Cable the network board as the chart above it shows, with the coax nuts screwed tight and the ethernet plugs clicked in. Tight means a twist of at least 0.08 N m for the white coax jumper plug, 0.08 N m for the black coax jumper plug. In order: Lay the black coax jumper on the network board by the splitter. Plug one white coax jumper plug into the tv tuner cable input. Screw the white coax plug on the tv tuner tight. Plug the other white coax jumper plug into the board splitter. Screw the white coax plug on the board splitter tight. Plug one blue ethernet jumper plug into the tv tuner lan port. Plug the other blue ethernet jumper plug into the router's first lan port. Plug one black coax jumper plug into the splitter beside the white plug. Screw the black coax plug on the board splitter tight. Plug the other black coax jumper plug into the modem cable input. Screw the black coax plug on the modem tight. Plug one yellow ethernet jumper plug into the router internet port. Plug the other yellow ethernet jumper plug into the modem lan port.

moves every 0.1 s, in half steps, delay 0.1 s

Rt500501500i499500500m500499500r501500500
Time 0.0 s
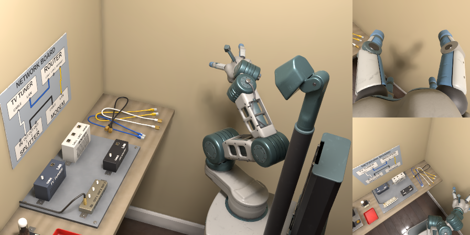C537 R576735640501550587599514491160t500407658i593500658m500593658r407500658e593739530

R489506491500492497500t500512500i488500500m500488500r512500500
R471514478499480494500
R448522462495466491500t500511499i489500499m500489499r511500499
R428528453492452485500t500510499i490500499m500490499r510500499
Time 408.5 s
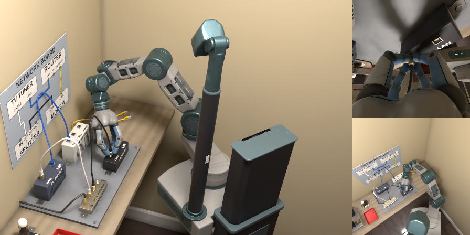C537 R459805592523581446587459475018t500482658i519500658m500519658r482500658e500727629

R503500500500522500500t500510496i488500494m500488494r512500493
R503500500500536500500t500515492i479500488m500480488r521500487
R506498499500564500500t500516492i477500487m500478487r523500486
R508498499500590500500i477500487
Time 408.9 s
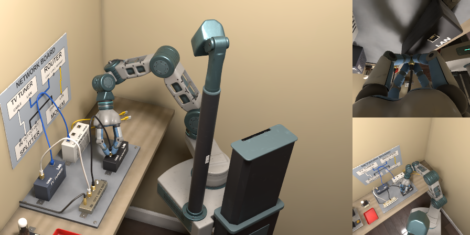C537 R459805592511581443580458457013t500484657i517500657m500517657r484500657e507724630

R510498498500604503500
R511498496500604500500
R509498495500604500500
R509498492500604500500
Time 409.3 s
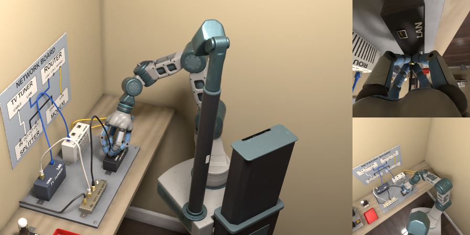C537 R460805592469582451529459413013t500485657i517500657m500517657r484500657e534714625

R508500491500606500500
R506500490500604500500
R505500488500604500500e499500492
R500500487500604500500
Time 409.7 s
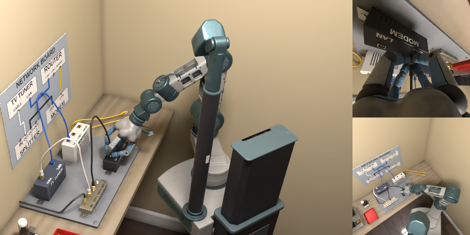C537 R460805592445582482468460414013t500485656i517500657m500517657r484500657e552710620

R497498487499606502500
R497498487499600502500e408508423
R498498490500564503500e434506445
R499498494500524503500
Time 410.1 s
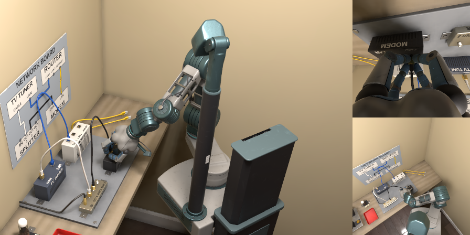C537 R460805591449582528416460465013t500485657i517500657m500517656r484500657e539712609

R500498497499504502500
R500498497
Rt500510494i483500490m500484491r517500490
R500498497502496501500t500504498i494500497m500494497r506500497
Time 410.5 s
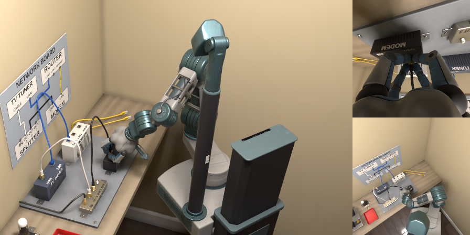C537 R460805591450581530414459469013t500485657i517500657m500517657r484500657e535712607

R500498497502492501500t500499500i501500500m500501500r499500500
R501496498500484500500t500497500i503500500m500503500r497500500
R502494501500468500500t500496500i504500500m500504500r496500500
R502496507500438500500
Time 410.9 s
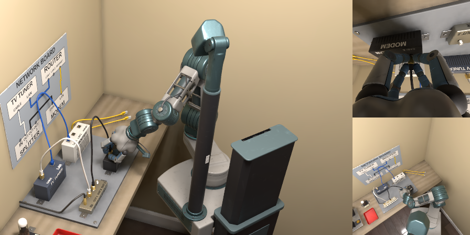C537 R460804591448581525418459461019t500481657i519500657m500519657r481500657e537712608

R502498510500410497500i502500500m500502500e587494567
R503498513498396499500e588498545
R499496510497390500500t500499500r499500500
R496496507497390500500m500501500
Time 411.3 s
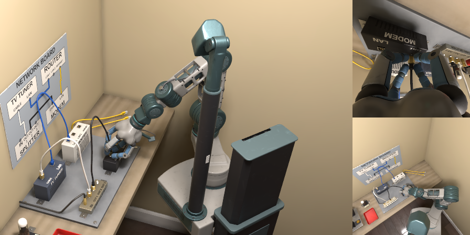C537 R460804592444582489458460419023t500479657i522500657m500521657r478500657e551710619

R492496509497390500500t500498500i501500500r499500500
R492496509497390500500m500501501
R491498508497390500500r499500500
R491502505497390500500
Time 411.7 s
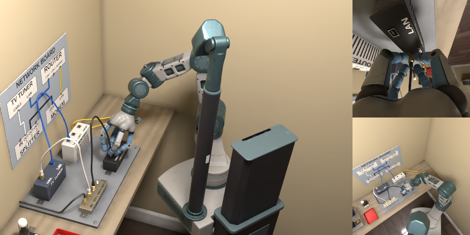C537 R460803592464582455520459411025t500478657i522500657m500522657r478500657e541712622

R492504504498390499500
R492508501498390499500
R490512499500398500500
R494510501500436500500
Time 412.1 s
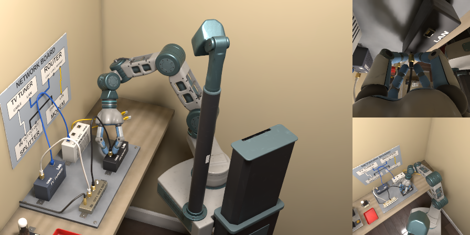C537 R459804592513581443582459460026t500477657i523500657m500523658r477500657e512722630

R502506501501474498500
hold
R500500500
hold
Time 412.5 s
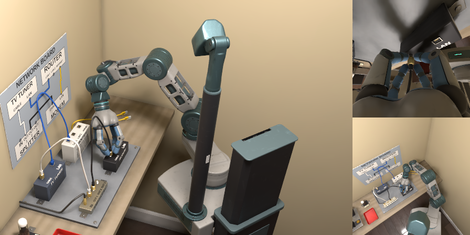C537 R459805592524581447588459477026t500477657i523500657m500523658r477500657e500727629

R500500500t500505501i495500501m500494500r505500500
R502500501500502500500t500509501i491500501
R500500500500504500500t500504500i496500500m500494500r505500500
R500500500500508500500i494500500m500495500r505500500
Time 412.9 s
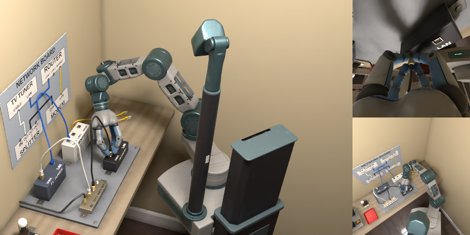C537 R459805592524581447588459476018t500482658i518500658m500519658r481500658e500727629

R503500500500510500500i499500499m500499499r505500500
R503500500500520500500t500509497i489500495m500490495r508500496
R503500500500536500500t500515493i481500489m500481489r516500490
R507498501500566500500t500516492i477500487m500478487r519500488
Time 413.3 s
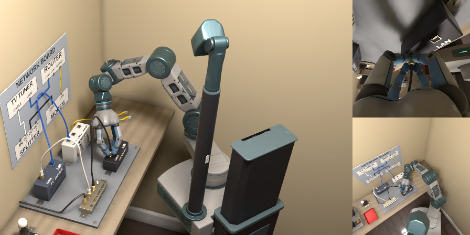C537 R459805592517581444584458465015t500483658i517500658m500517658r484500657e503725630

R508498499499592502500t500512494i481500490m500482490r514500492
R510498498499602502500t500512494i480500489m500481489r515500491
R511498496500604500500t500514493i478500488m500479488r517500490
R509498495500604500500t500515492i476500486m500477486r519500488
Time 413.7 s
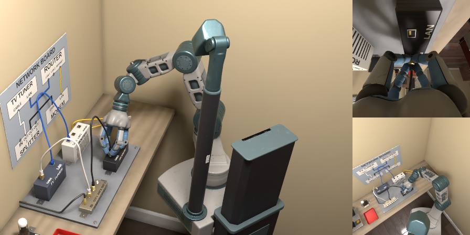C537 R459805592484581444552458426014t500484657i517500658m500517657r485500657e527717627

R509498492500604500500t500516492i475500485m500476486r520500488
R508500491501606498500
R506500490501606498500
R503500490500604500500e499500492
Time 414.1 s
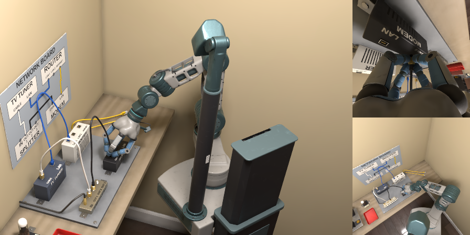C537 R460805592450582472485459410013t500484657i516500657m500517657r485500656e550710620

R502500488499604502500e453504466
R499498489499606502500e422508435
R497498487499598502500e409510424
R499498492499562502500e435506446
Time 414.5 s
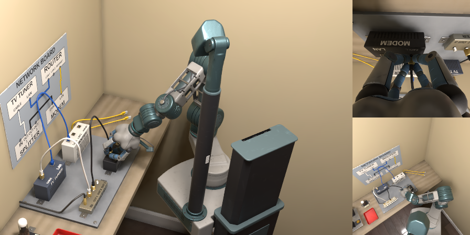C537 R460805591446581520421459453013t500484657i516500657m500516657r485500656e543711613

R499498494500524500500
hold
hold
R501498498499496502500t500512494i481500490m500481490r516500491
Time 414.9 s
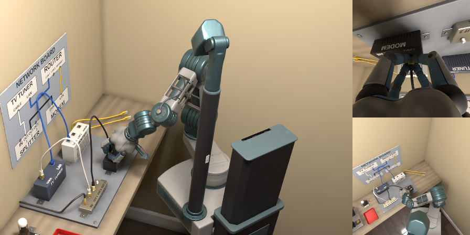C537 R460805591451581531414459469013t500484657i516500657m500516657r485500656e535712606

R501496498499492502500t500504498i493500497m500494497r505500497
R501496498502482501500t500499500i501500500m500501500r499500500
R502494501502468501500t500497500i503500500m500503500r497500500
R502494504500438500500t500496500i505500500m500505500r495500500
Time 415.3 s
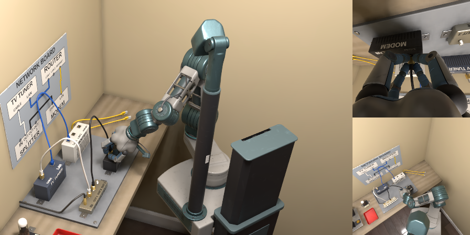C537 R460805591447581526418459461017t500482658i518500658m500517658r483500657e537711608

R502496510500410497500t500495499i506500499m500506500r494500500
R504498511500394497500i504500500m500504500r496500501e588500545
R501498508498392499500t500498500e554502511
R497496510497392500500
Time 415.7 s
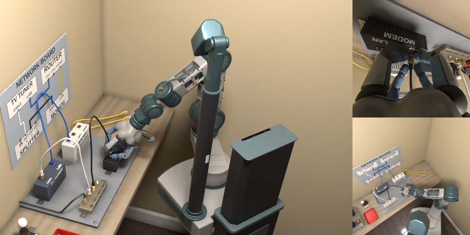C537 R460804591444582489458460419027t500477657i523500657m500523658r478500657e551710620

R491496511497390500500
R491498511497390500500
R492500509497390500500
R491502505497390500500
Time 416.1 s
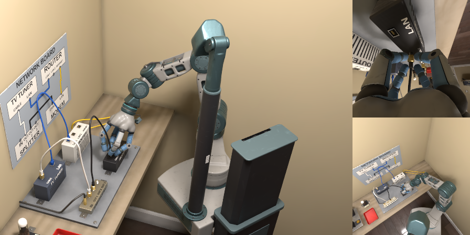C537 R460803592469582452528460413028t500477657i523500658m500523658r477500658e542712623

R489504504498390499500
R492508501498390499500
R492512501498398499500
R494510501501434498500
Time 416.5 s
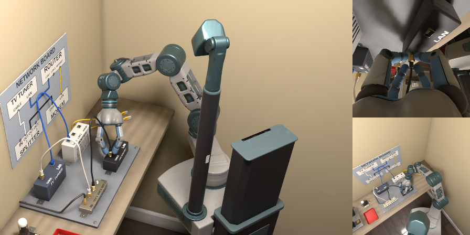C537 R459804592513581443582459460028t500477657i523500658m500523658r477500658e512722630

R499506502
hold
hold
hold
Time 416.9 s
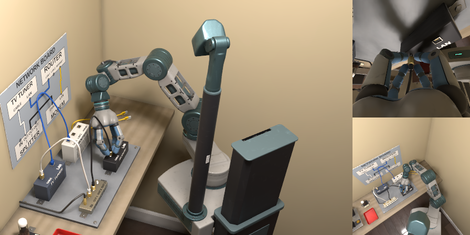C537 R459805592524581447588459476028t500477657i523500658m500523658r477500658e500727629

hold
R502500501500502500500t500505500i494500500m500495500r505500500
R500500500500504500500
R501500498500506500500t500505500i494500500m500495500r506500500
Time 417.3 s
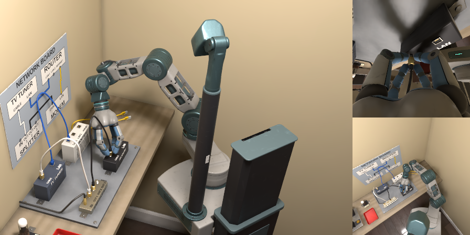C537 R459805592523581447588459475023t500479658i521500658m500521658r479500658e500727629

R501500498500510500500t500505500m500495500r506500500
R503500500500520500500t500505500i499500499m500495500r501500500
R504500501500536500500t500505497i489500495m500492496r509500495
R507498501500566500500t500510493i480500489m500483490r518500489
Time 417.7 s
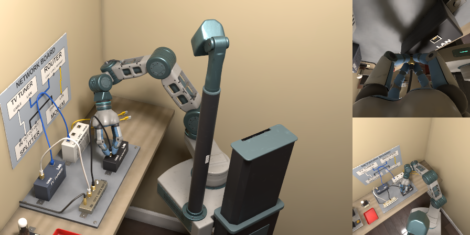C537 R459805592517581444584459465015t500483658i519500658m500517658r483500658e504726630

R508498499500590500500t500514491i475500486m500478486r523500486
R510498498500602503500i475500485
R510498498500606503500i476500486
R509498495500606500500
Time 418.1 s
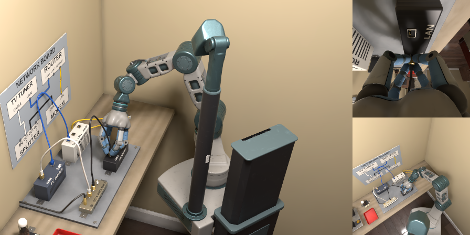C537 R459805592479581446545459421012t500484656i517500657m500515657r485500657e527717627

R508498494500604500500m500479487r522500487
R508498491501604498500
R508500491501604498500
R505500491498604499500
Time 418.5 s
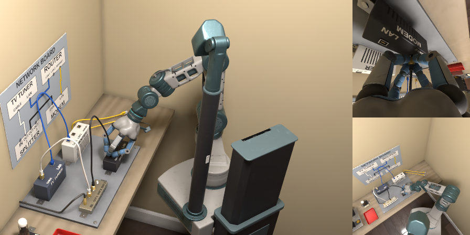C537 R460805592447582477476460412012t500484656i517500657m500515657r485500657e550711620

R503498490499604502500e452502470
R500498487499606502500e423508436
R499498489499600502500e409510422
R499496492500562500500e437506447
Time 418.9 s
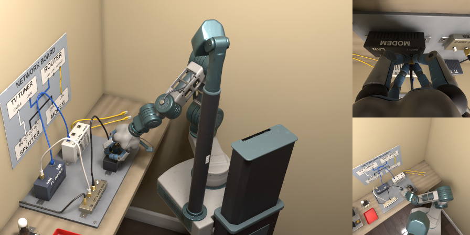C537 R460805591445581520422459453012t500484656i517500657m500515657r485500657e543711613

R501496496502524501500
hold
hold
R503496497498496499500t500510495i482500490m500484490r517500490
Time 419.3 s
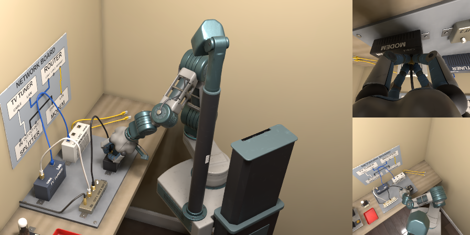C537 R460805591450581531414459469012t500484656i517500657m500515657r485500657e535712606

R501496498498492499500t500503498i494500497m500494497r506500497
R501494498500482500500t500499500i501500500m500501500r499500500
R503494500500468500500t500497500i503500500m500503500r497500500
R503494503500438500500t500496500i504500500m500504500r496500500
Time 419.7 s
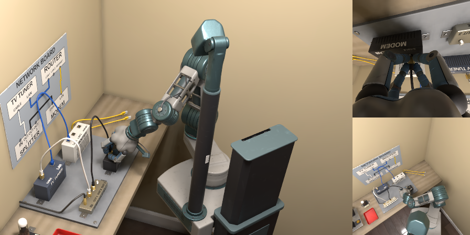C537 R460805591448581525418459461015t500482657i519500658m500516657r483500657e537711608

R504496508500408497500e587496567
R503498513500394497500e587500546
R501496511497392500500m500502500r498500500
R495496506497392500500t500499500m500502500r498500500
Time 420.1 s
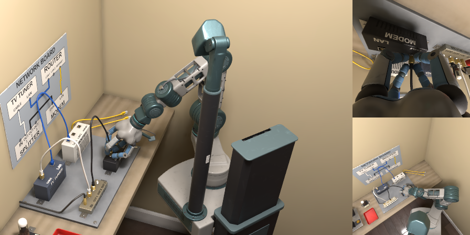C537 R461804592444582489458460419022t500479656i522500657m500520657r480500657e551710620

R491496508499390502500t500499501i501500500m500502500r498500500
R492498509497390500500t500498501r498500500
R491500508497390500500
R489500507497390500500
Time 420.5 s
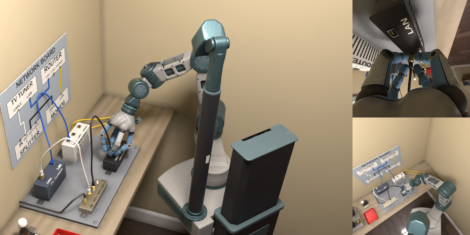C537 R460803592464582455519460411025t500478657i523500658m500522657r478500657e542712622

R489502504498390499500m500501500
R492508501498390499500
R491512498498398499500
R494510501500434497500
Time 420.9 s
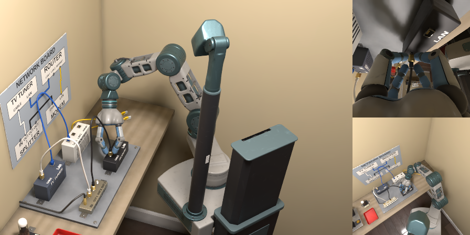C537 R459803592507581442578459452027t500477657i523500658m500523657r477500657e512722629

R499506502501474498500
R503502503
hold
hold
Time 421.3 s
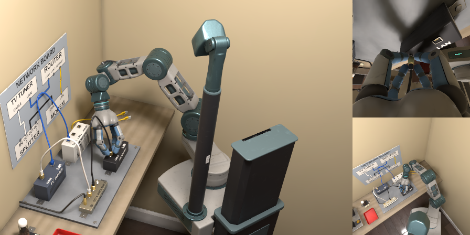C537 R459805592524581447588459476027t500477657i523500658m500523657r477500657e500727629

hold
R502498501500502500500t500505500i495500500m500491500r504500500
R500500500500504500500
R501500498500506500500t500505500i495500500m500496500r504500500
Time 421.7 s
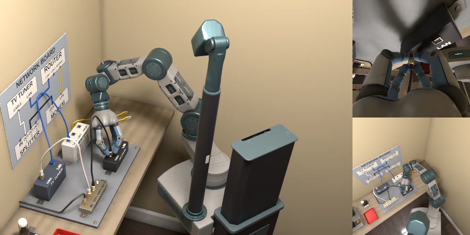C537 R459805592523581447588459475021t500479657i521500658m500519657r479500657e500727629

R501500498500510500500t500505500i495500500m500501500r505500500
R503500500500522500500t500500499i499500500
R504500501500536500500t500499500i500500499r505500500
R508500499499564502500t500506497i490500495m500491496r508500496
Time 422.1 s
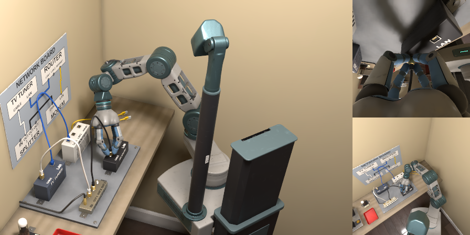C537 R459805592517581444584459465018t500482657i519500658m500519657r482500658e504725630

R508500499500590500500t500513494i481500490m500482491r516500490
R511498499500604500500t500517491i473500485m500476486r522500485
R510498498502606501500i475500486m500478488
R511498496502606501500t500515492m500479488r521500487
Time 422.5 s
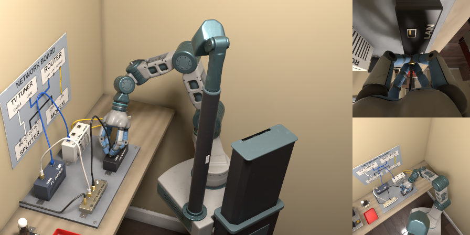C537 R459805592479581446545458421012t500484656i517500657m500515656r485500656e526717627

R509498495500606500500
R509500492500604500500
R508500491500604500500
R506500490500604500500e499500492
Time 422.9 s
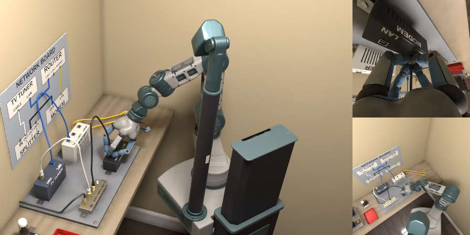C537 R460805592447581477476459412012t500484656i517500657m500515656r485500656e550711620

R503498490500604500500e453502466
R502498488499606502500e422506435
R499498489499600502500e409510424
R499496492499564502500e437508447
